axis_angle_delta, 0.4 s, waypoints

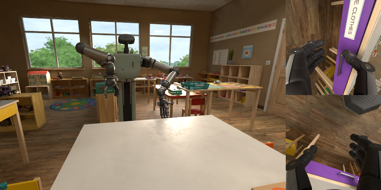R 482 -173 884, -1 -2 -100, -51 86 -1, 79, tips 0 -49 145, 23 48 147, 0 48 147, -23 48 147. L 687 265 741, 71 0 -70, 70 0 71, 43, tips 0 31 145, 23 -30 147, 0 -30 147, -23 -30 147. Base. Camera 1694 -117 1167, -96 18 -23, 18 98 0

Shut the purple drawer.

right position: -1.0 0.1 0.1; gripper: 8.0; thumb: 0.0 0.0 0.0; index: 0.0 0.0 0.0; middle: 0.0 0.0 0.0; ring: 0.0 0.0 0.0
left position: -4.7 0.5 2.3; rotation: -0.02 1.00 -0.02 4.7; gripper: 6.1; thumb: 0.0 1.0 0.0; index: 0.0 -1.0 0.0; middle: 0.0 -1.0 0.0; ring: 0.0 -1.0 0.0
